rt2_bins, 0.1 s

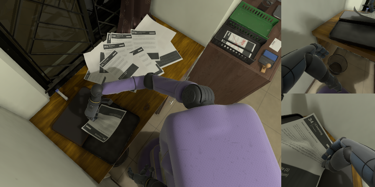R 536 -334 90, 0 0 -100, 62 78 0, 0, tips 16 26 106, 26 40 107, 7 40 107. L 309 -20 21, -15 -57 -81, -96 -10 25, 83, tips 17 11 104, 26 -92 107, 7 -92 107. Camera 364 -20 1124, -10 -39 -92, -99 13 6

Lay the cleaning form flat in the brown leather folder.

0 123 133 122 128 128 128 255 128 128 128 128 128 128 128 128 128 128 128 128 128 128 128 0 128 128 128 128 128 128 128 128 128
